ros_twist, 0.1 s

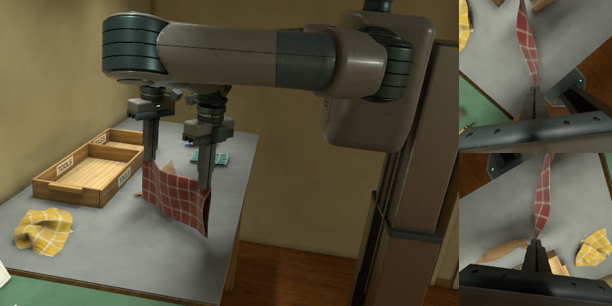R 580 -46 169, 0 0 -100, 57 82 0, 2. L 399 82 168, 0 0 -100, -58 -82 0, 2. Base. Camera 253 1049 604, 9 -94 -34, -99 -13 10

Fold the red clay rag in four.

right_twist: {linear: {x: 0.037, y: 0.014, z: -0.001}, angular: {x: -0.04, y: 0.03, z: 0.70}}
right_gripper: {position: 0.000}
left_twist: {linear: {x: -0.030, y: -0.122, z: -0.003}, angular: {x: 0.01, y: 0.00, z: 0.76}}
left_gripper: {position: 0.000}
cmd_vel: {linear: {x: 0.000, y: 0.000}, angular: {z: 0.00}}
